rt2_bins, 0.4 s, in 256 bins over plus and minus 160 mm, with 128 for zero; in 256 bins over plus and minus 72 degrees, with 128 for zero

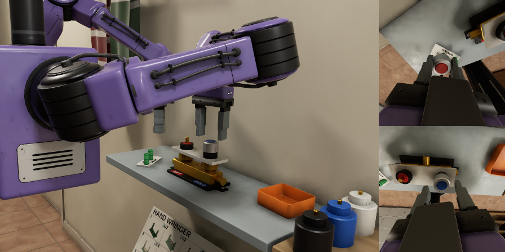R 464 -55 139, 0 0 -100, 32 -95 0, 56. L 447 186 108, 1 0 -100, -55 -84 0, 38. Base. Camera -95 -771 347, 55 81 -21, 83 -56 3

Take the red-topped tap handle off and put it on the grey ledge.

0 129 128 128 128 128 129 103 123 184 93 128 128 121 252 128 128 128
